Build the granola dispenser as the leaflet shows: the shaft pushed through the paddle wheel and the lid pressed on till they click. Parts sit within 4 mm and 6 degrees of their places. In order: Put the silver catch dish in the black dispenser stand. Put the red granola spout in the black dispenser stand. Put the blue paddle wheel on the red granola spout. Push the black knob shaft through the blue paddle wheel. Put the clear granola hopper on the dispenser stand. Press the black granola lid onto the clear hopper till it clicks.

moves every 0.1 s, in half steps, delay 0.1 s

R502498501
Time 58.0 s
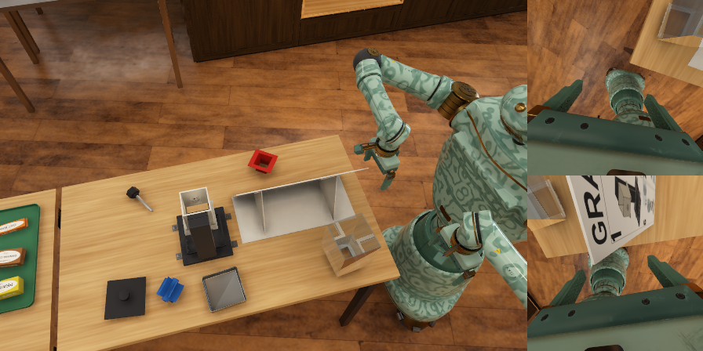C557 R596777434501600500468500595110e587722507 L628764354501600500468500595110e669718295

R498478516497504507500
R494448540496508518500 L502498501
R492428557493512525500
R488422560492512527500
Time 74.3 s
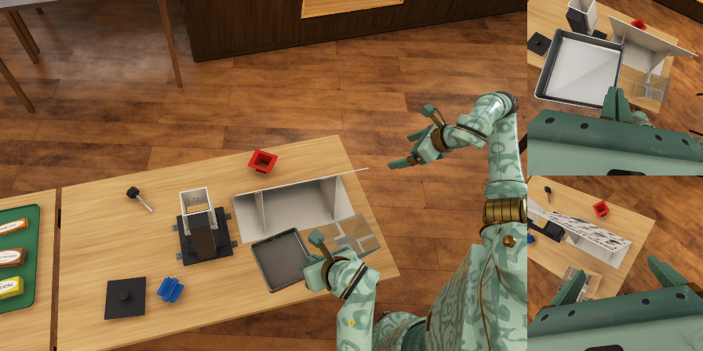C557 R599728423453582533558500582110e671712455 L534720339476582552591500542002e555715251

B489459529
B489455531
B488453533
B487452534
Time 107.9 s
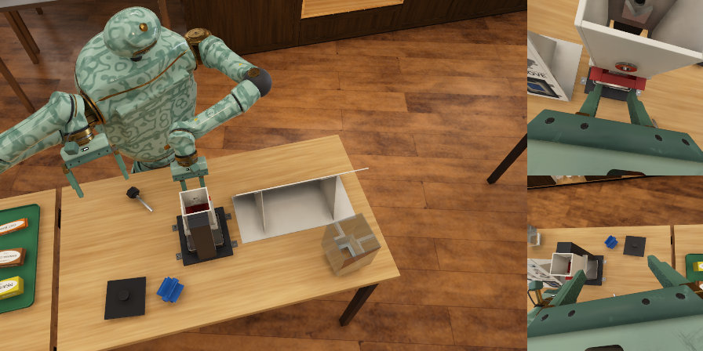C557 R400728391527582450412500453110e323712396 L448788418511589455403500476045e498726486

L506498477
L506500477
L506500480
L504498484
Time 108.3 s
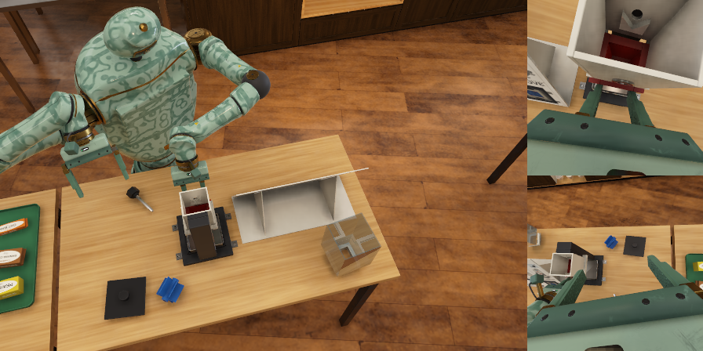C557 R400728391527582450412500453110e323712396 L450788413511589455403500476045e497727485

hold
L501498496
hold
hold
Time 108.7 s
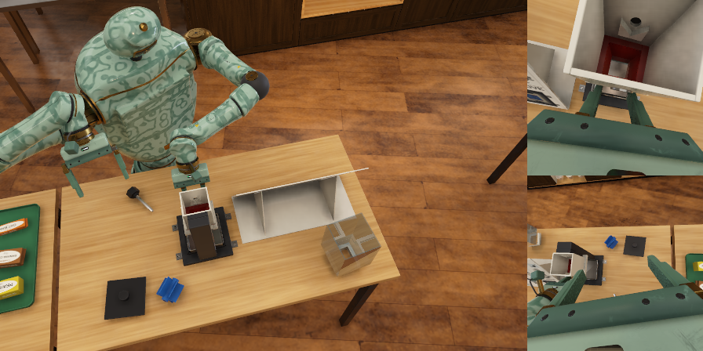C557 R400728391527582450412500453110e323712396 L450788412511589455403500476045e497727485

R491548508521498504460 L495498527
R486596520541496508460 L497494559
R483610534549496508460 L526484567
R484604546554496506482 L562472560e560490567
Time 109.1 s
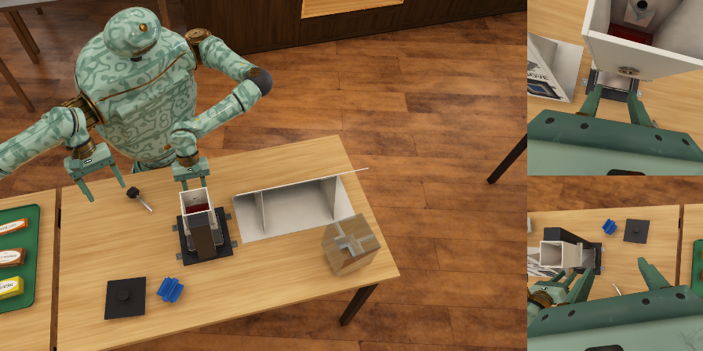C557 R398742393525591468412506452070e320718395 L450787420511589455403500476045e499725487

R489590558559498501500 L581466555e566494581
R496576565562500495500 L590464549e557486587
R504556567562502492500 L591462545e551490590
R513536565561508488500 L590462546e544492591
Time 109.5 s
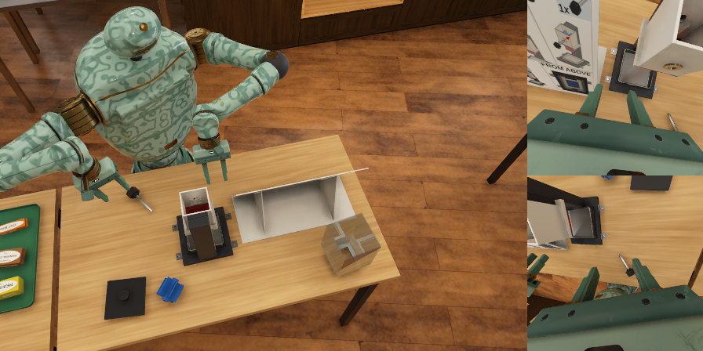C557 R397762408526595516413530461060e312731398 L470778432511588454403500476045e515723509

R526516558560512484500 L593464546
R533498548558516482500 L593462546
R541482536557522481500 L593462546
R548472526555526479500 L593462546
